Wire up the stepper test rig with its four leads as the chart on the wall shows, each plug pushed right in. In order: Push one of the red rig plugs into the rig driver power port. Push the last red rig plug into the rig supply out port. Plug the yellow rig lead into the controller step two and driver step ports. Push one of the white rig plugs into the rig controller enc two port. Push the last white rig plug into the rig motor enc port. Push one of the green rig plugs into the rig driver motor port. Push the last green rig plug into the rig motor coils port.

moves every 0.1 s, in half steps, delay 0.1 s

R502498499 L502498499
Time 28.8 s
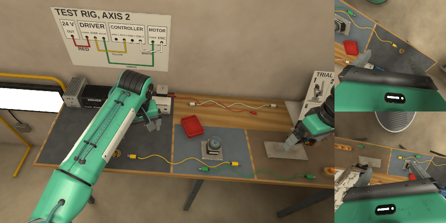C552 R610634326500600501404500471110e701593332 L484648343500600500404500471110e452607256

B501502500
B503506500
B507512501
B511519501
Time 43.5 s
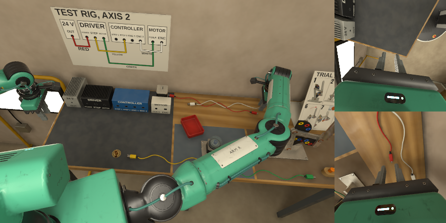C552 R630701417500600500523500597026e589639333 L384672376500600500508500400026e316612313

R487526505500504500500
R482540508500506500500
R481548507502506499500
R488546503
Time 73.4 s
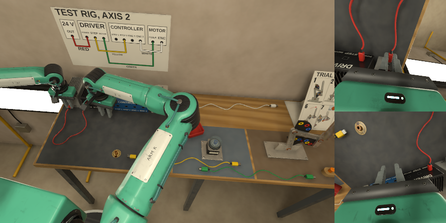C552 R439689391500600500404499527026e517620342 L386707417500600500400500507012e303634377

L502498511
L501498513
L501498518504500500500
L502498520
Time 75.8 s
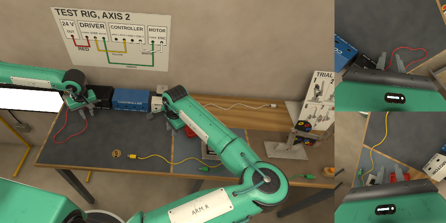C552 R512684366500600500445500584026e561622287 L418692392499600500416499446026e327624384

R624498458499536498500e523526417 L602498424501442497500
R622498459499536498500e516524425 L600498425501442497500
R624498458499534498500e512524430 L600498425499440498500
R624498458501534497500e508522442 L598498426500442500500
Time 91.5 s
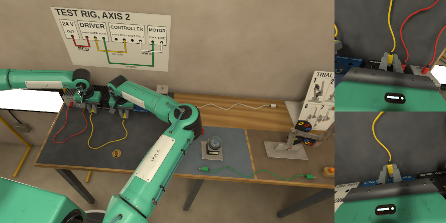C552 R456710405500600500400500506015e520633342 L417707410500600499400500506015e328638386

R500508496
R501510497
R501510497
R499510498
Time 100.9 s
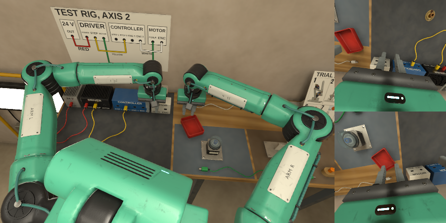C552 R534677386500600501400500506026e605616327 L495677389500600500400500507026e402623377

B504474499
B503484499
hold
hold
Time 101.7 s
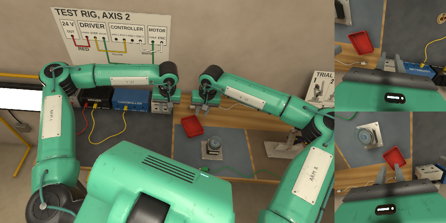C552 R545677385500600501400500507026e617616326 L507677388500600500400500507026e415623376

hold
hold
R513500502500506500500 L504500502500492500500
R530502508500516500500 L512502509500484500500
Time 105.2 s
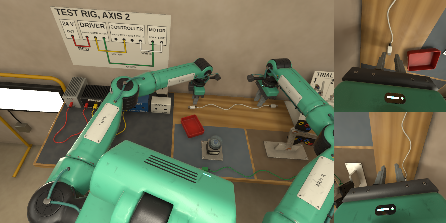C552 R620685412500600500487500599026e628624319 L546701426500600500504500400026e467637376

L499528498502492499500
L499546498500490500500
L500552500500492500500
L500546500
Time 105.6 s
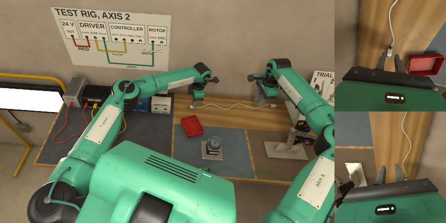C552 R620685412500600500487500599026e628624319 L546708426500600500510500400026e468640376

L497538499502498499500
L496526498
L496516498
L498506497
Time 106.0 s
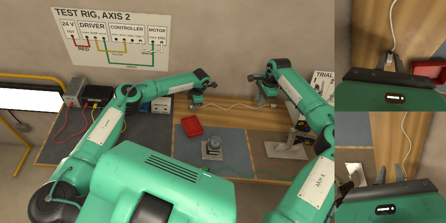C552 R620685412500600500487500599026e628624319 L546716426500600500511500401026e469645375

hold
R497500499
L497506499500500500492
hold
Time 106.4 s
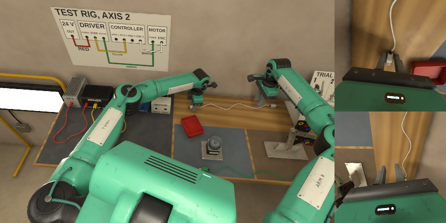C552 R620685412500600500487500599026e628625319 L546716426500600500511500401026e469645375

hold
hold
L496506498501500502482
hold
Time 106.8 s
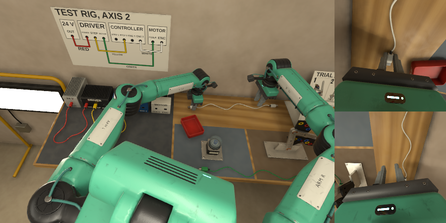C552 R620685412500600500487500599026e628625319 L547716426500600500511500401015e469645375

hold
L497506499
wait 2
L497490499
L496472498
L489446490
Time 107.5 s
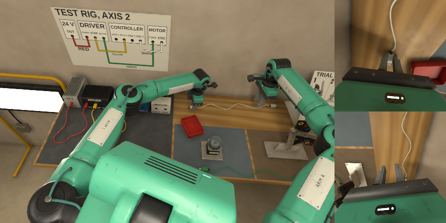C552 R620685412500600500487500599026e628625319 L547716426500600500511500401015e469645375

L479428480
L467420471
L457424463
L448428459
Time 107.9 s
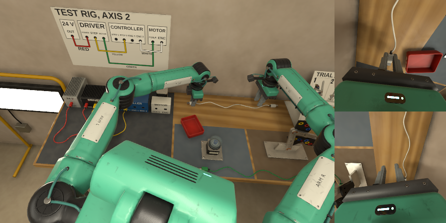C552 R620685412500600500487500599026e628624319 L544704424500600501511501401015e461636378

L441432458
L431446462e422460502
L418460467
L409476475497498499500
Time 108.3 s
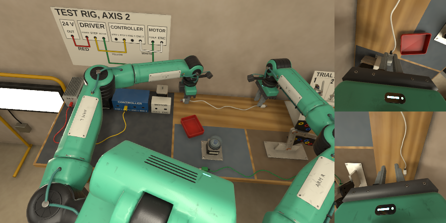C552 R620685412500600500487500599026e628625319 L533690416500600501511501401015e444626379

R495498499 L404488480
R484500500 L404496482
R466502501 L402498483
R434506506 L402498483498498501500
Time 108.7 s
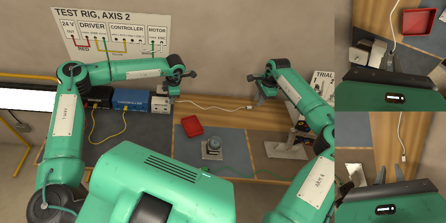C552 R619685412500600500487500599026e628625319 L512686411501600501512501401015e424623378

R406510509500502500500e467496526 L404496482
R385514510 L402498483
R379516511 L404498482
R379524511 L404496482500498500500
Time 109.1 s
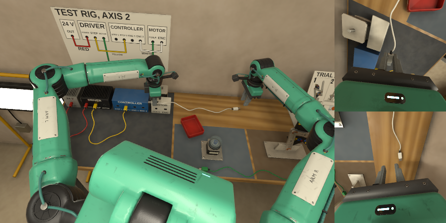C552 R601687414500600500488500599026e623624324 L492685407500600501513500401015e404624373

R389530509501502502500 L405496481e422502462
R406540506 L407496483e425500459
R424546505 L411496483498498501500
R451540503 L432496487
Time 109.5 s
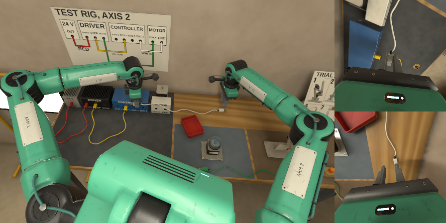C552 R577694417500600500489500599026e613626331 L471685404501600501514501401015e386624365

R473530502 L454498490
R490516499 L478498494
hold
hold
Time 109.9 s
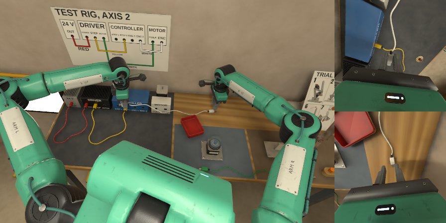C552 R570701418500600500489500599026e609630335 L460685403500600500515500401015e377626359

hold
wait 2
R503498498 L503498498
R505498497 L505498497
hold
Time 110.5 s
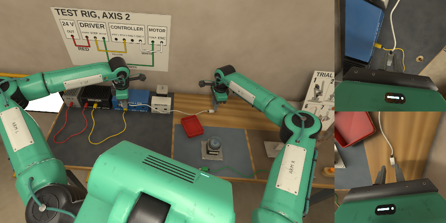C552 R570701418500600500489500599026e609630334 L460685403500600500515500401015e377626359

hold
hold
R498512501502500499500
R496526505
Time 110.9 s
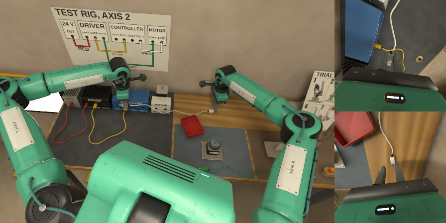C552 R570701417500600500489500599026e610630334 L461685403500600500515500401015e378626359

R494542506
R492550507
R495548503500498500500
R500536500
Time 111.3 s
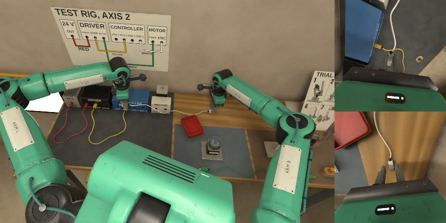C552 R569709419500600500489500599026e607635336 L461685403500600500515500401015e378626359

R501526497
R501518497
hold
R501510497499500498492
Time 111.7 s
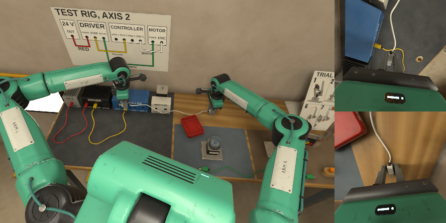C552 R569715420500600501488499599026e606638337 L461685402500600500514500401015e378626359

hold
hold
hold
R501510497500500500483
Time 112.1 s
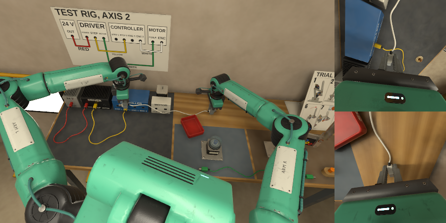C552 R569715420501600501488499599017e606638337 L460685402500600500515500401015e378626359

hold
hold
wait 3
R500496496 L503496498
R498476497 L503492498
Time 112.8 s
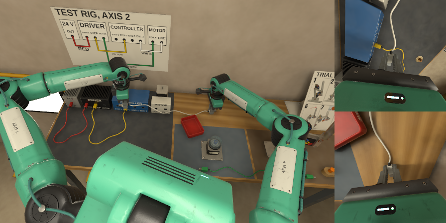C552 R569715420501600501488499599015e606638337 L460685403500600500515500401015e378626359

R494440494 L505484492501502502500
R491406489e501446495 L504478486501504502500
R486386480 L502472483500508500500
R479378473498498501500 L500470484500514500500
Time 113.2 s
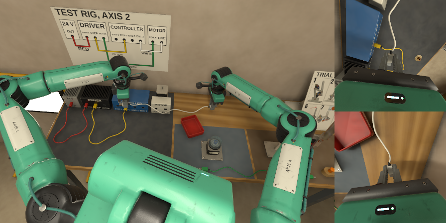C552 R567701418501600501488499599015e607631336 L461682401499600500512500401015e378625359

R462392460498490501500 L499474482500520500500
R443414446498482501500 L498482478500526500500
R423446432500472500500 L498490473500534500500
R406468423500462500500 L498496473500542500500
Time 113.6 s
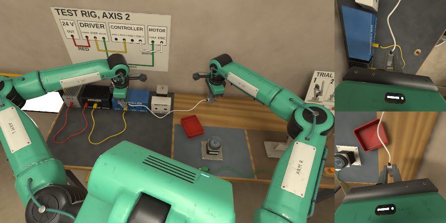C552 R560682411500600501481499598015e609619332 L461678398500600500499500400015e376623358

R402488423498454501500 L497504476500550500500e495502496
R403500434498448501500 L498510480497558499500e496504498
R413512451498446501500 L501516486497564499500e498510501
R425518467499446503500 L502522492500564500500e499512503
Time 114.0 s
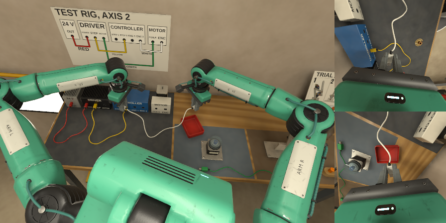C552 R537679394501600501447500585015e607615332 L460679393500600500458500409015e374624356

R437524479499448503500 L503524494500564500500
R439526483500448500500 L505524492500566500500
R441524483500450500500 L506524494500566500500
R443524485501450502500e459516522 L504524495500564500500
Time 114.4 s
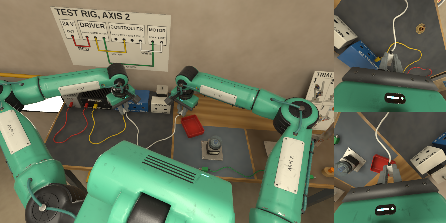C552 R523685390500600500419500558015e600618337 L461685392500600500421500439015e374627357

R445528489501450502500 L504526495500564500500
R447536492501450502500 L503528494500562500500
R453548502500456500500 L504534495500556500500e506512506
R462556515500464500500 L503538498500546500500e506508506
